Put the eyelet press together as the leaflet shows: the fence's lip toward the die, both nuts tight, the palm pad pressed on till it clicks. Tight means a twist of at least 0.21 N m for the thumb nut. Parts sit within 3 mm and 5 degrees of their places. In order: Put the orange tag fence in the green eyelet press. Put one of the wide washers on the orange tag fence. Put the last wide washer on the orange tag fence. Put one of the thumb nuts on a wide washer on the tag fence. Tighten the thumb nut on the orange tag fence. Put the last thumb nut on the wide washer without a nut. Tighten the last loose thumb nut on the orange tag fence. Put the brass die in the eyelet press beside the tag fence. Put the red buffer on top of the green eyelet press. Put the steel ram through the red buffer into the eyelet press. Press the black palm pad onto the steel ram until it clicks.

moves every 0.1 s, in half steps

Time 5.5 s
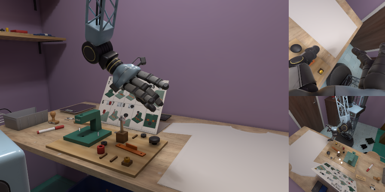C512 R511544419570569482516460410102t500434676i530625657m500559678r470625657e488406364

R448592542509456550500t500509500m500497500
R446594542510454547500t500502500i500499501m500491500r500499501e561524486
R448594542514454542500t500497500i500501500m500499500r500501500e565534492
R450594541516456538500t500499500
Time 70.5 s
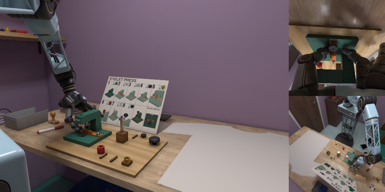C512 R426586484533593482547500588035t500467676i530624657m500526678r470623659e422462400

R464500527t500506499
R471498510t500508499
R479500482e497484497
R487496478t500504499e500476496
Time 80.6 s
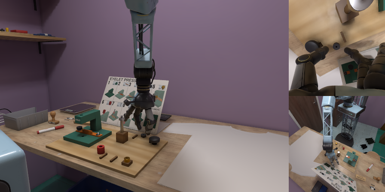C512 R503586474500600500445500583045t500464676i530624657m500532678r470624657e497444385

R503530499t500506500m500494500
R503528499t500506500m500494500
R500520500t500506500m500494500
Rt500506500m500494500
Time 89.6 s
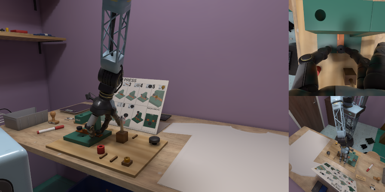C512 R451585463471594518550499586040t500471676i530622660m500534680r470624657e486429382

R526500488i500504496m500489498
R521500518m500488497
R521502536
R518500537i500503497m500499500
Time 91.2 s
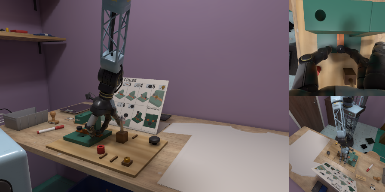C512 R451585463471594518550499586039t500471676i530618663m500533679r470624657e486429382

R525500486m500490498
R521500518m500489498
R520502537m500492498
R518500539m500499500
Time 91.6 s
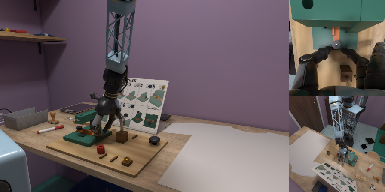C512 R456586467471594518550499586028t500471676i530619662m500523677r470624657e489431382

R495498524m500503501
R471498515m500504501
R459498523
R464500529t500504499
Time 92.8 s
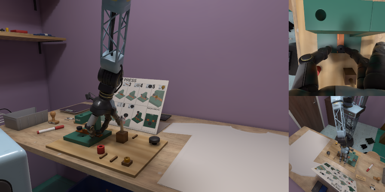C512 R451585463471594518550499586039t500471676i530619662m500534679r470624657e486429382

R526500488m500489498
R521500518m500489498
R521500536m500492498
R518500539m500499500
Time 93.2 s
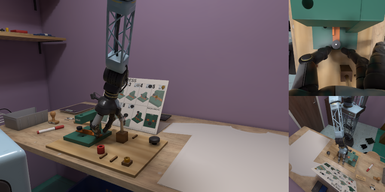C512 R456585467471594518550499586028t500471676i530619662m500522677r470624657e489431382

R493500523m500503501
R469500514m500504501
R459498523t500502499
R465500530t500504499
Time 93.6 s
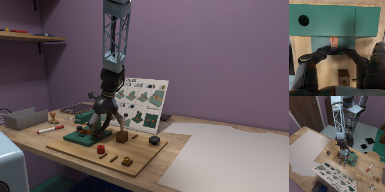C512 R450585471471594517550500586035t500467677i530619662m500526678r470624657e486433385

R475500510
R481498482t500506499
R487498478t500503499
Rt500501500
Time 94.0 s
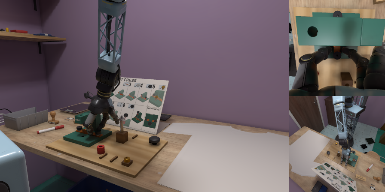C512 R447585469471594518551499586030t500472676i530619662m500526678r470624657e483432385

Rt500499500
hold
R500498496
R491500484
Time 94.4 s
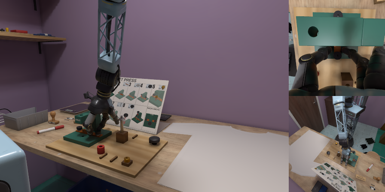C512 R447585469471594518550499586031t500472676i530619662m500526678r470624657e483432385

R487502472
R507502477
R531500486
R541502477
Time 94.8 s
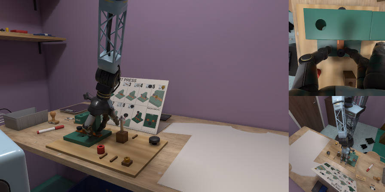C512 R449586465471594518550499586038t500471676i530619662m500533679r470624657e484430384

R536500466m500493498
R526500486m500490498
R521500518m500489497
R520502537m500492498
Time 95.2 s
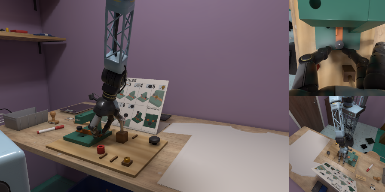C512 R455586465471594518550499586029t500471676i530619662m500524677r470624657e489430382

R518500539m500499500
R495498524m500502501
R471498515m500503501
R459500523m500503501
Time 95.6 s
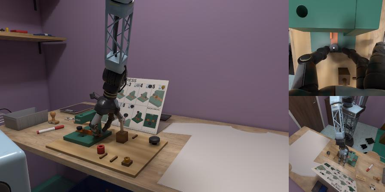C512 R452586469471594517550500587034t500468676i530619662m500525678r470624657e487433384

R465500530t500505499
R475498510m500501500
R480498480t500506499
R478498462
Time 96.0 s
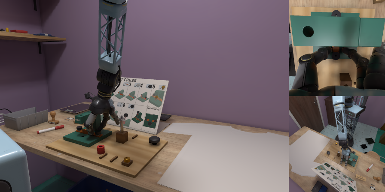C512 R447586469471594518550499586031t500472676i530619662m500526678r470624657e483433386

R482498463t500501500
R507500475t500499500
R532500484
R541500477m500496499
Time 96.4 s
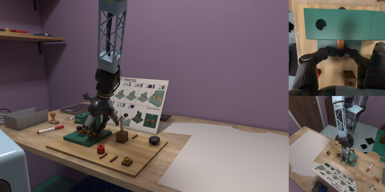C512 R449586465471594518550498586038t500472676i530619662m500533679r470624657e484430384

R535500468m500492498
R526500488m500490498
R522500517m500489498
R521502536m500491498
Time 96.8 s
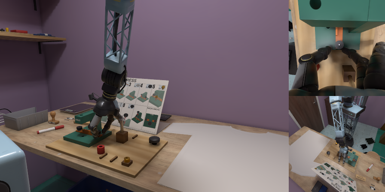C512 R455586465471594518550499586030t500472676i530619662m500525678r470624657e488430382

R518500539m500499500
R495500526m500502500
R471500515m500504501
R459500523e475508514
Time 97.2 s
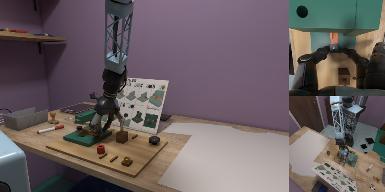C512 R452586469471594517550500587034t500468676i530619662m500525678r470624657e487433384

R465500530t500504499e477510515
R475498510t500505499e483500506
R480498480t500506499e491486497
R478498462e495480492
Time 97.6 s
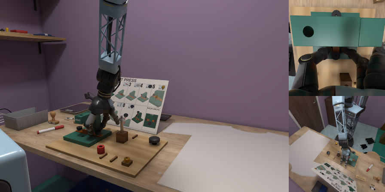C512 R447586469471594518550499586031t500472676i530619662m500526678r470624657e483433385

R482498463t500501500
R507500477t500499500
R531500486
R541500477m500496499
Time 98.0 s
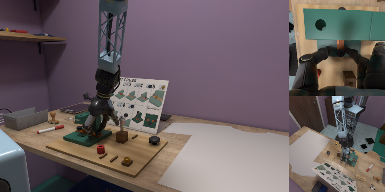C512 R449586465471594518550498586037t500472676i530619662m500533679r470624657e485430383

R536500466m500493498
R526500486m500490498
R523500519m500489497
R523502536m500491498
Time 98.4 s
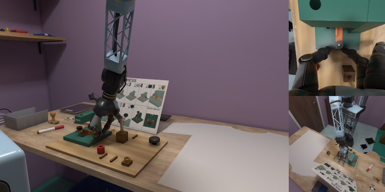C512 R455586465471594518550499586030t500471676i530619662m500525677r470624657e489430382

R518502537m500498499
R495500524m500502501
R470498517
R459498523m500503501
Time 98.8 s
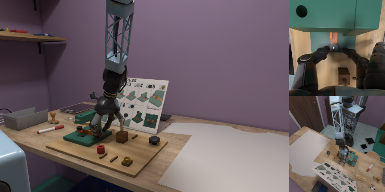C512 R452586469471594517550500587034t500467676i530619662m500525678r470624657e488433384

R464500529t500505499
R473500509t500506499
R480498484t500506499
R487498478t500504499
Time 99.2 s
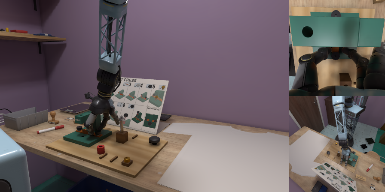C512 R447586470471594518550499586031t500472676i530619662m500526678r470624657e483433386

Rt500501500
Rt500499500
hold
R500498496
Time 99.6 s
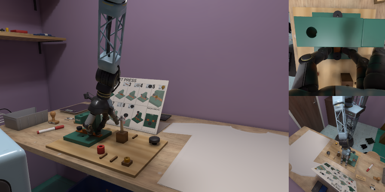C512 R447586469471594518550499586031t500472676i530619662m500526678r470624657e483432385

R492500482
R489502472
R507500477
R531500486
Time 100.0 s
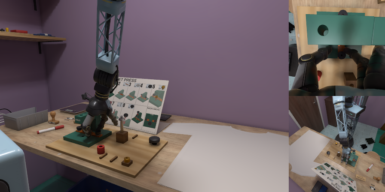C512 R446586466471594518550499586036t500472676i530619662m500532679r470624657e483430384

R541502477m500495499
R536502466m500493498
R526500486m500490498
R521500518m500489497
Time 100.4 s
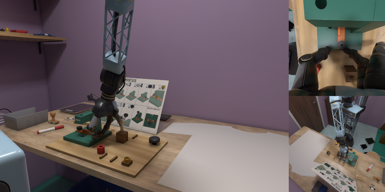C512 R453586463471594518550499586032t500472676i530619662m500528678r470624657e489430382

R520502537m500491498
R518502537m500499500
R495500524m500502501
R471498515m500504501
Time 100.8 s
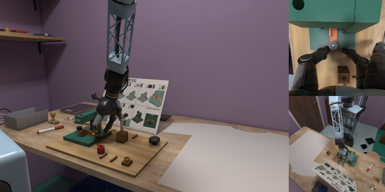C512 R455586468471594517550500587033t500468676i530619662m500524678r470624657e489433383

R459498523
R465498532t500505499
R475498510
R480500480t500506499
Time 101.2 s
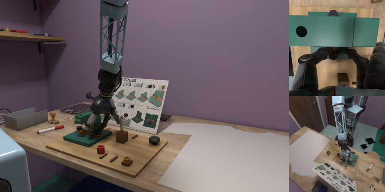C512 R448586471471594517550499586032t500471676i530619662m500526678r470624657e483434386

R478498462
R482498463t500501500
R505500476t500499500
R531500486
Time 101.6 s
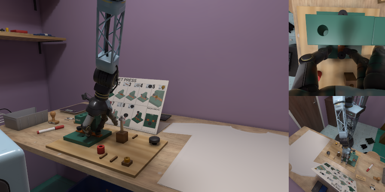C512 R446586466471594518550498586035t500472676i530619662m500531679r470624657e483430384

R541500477m500496499
R538500467m500493498
R526500486m500491498
R521500518m500489498
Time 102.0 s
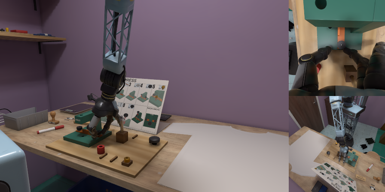C512 R453586463471594518550499586033t500472676i530619662m500528678r470624657e489429381

R520502537m500492498
R518502537m500498500
R495500524m500502500
R470498517m500503501
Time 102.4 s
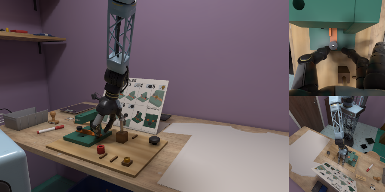C512 R455586468471594517550500587033t500468676i530619662m500524677r470624657e489433383

R459500523m500503501
R465500530t500505500
R475498510t500506499
R480498480t500506499
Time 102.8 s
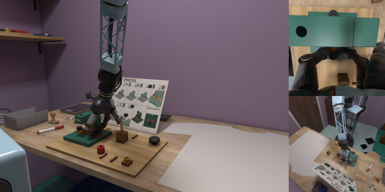C512 R448586471471594518550499586032t500471676i530619662m500526678r470624657e483434386

R478498462t500504499
R482498463t500501500
R507500477t500499500
R531500486
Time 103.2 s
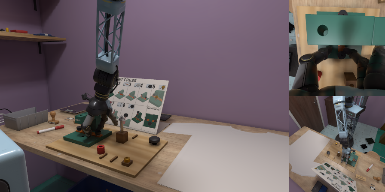C512 R446586466471594518550498586035t500473676i530619662m500531679r470624657e483430384

R541500477m500496499
R538500467t500499500
R528500487m500490497
R523500519m500488497
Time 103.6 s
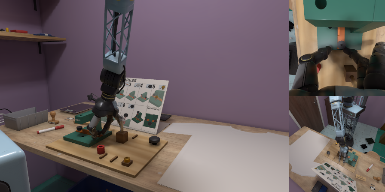C512 R454586463471594518550499586032t500472676i530619662m500527678r470624657e489429382

R520502537m500492497
R516502536m500499500
R493500523m500503501
R471498515
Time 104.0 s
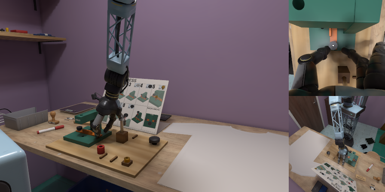C512 R455586468471594517550500587033t500469676i530619662m500525677r470624657e488433384

R459498523
R460498534t500504500
R472500513t500506499
R481500482t500506499
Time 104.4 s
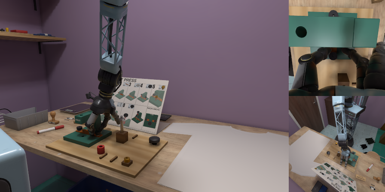C512 R448586471471594517550499586032t500471676i530619662m500526678r470624657e483434386

R488498476t500504499
Rt500501500
Rt500499500
hold
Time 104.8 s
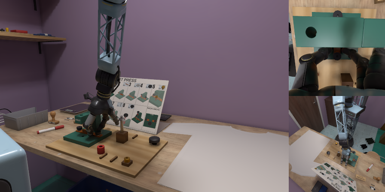C512 R447586469471594518550499586030t500472676i530619662m500526678r470624657e483432385

hold
hold
R510500495498498499500e512502496
R518498492499494497500
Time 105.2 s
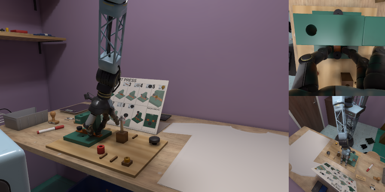C512 R448586469471594517550500587031t500472676i530619662m500526678r470624657e483432385

R522498491497488497500
R517498494498484495500
R508500496496482492500
R502500501496484492500
